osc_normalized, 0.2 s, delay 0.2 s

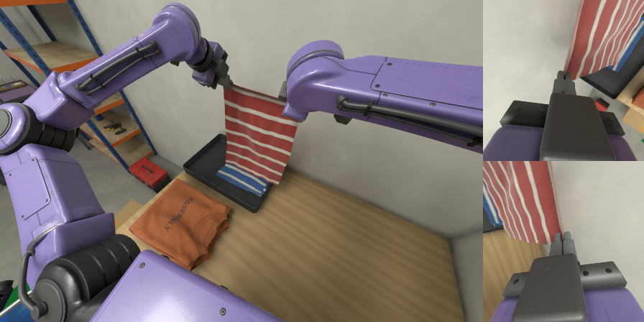R 555 48 1321, 78 12 -61, 62 -11 77, 6. L 591 268 1330, 70 -13 -71, -69 12 -71, 2. Base. Head 22 48. Camera 123 30 1545, 62 25 -74, 38 -93 0

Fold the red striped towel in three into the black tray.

[0.160, 0.056, -0.008, -0.018, -0.068, -0.002, 0.90, 0.163, 0.053, -0.007, -0.005, -0.052, -0.001, 1.00, 0.000, 0.000, 0.000, 0.000, 0.000]
